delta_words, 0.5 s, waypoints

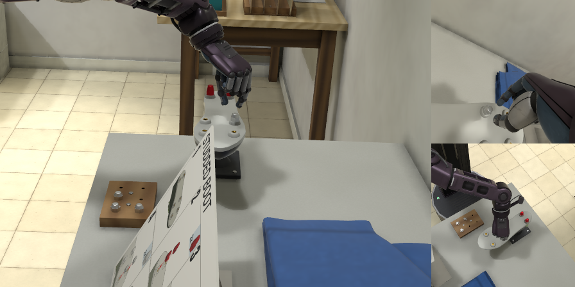R 53 502 1253, 0 100 0, 87 0 -50, 7, tips 9 25 104, 15 52 106, 5 38 53, -8 36 47, -18 35 43. Base. Camera 1499, 2 43 90, 100 -4 0

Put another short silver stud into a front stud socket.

R left 87 down 1 near 61 ccw 16 open 11t504493500i498509499m500499508r500498507l501498505 B500500500
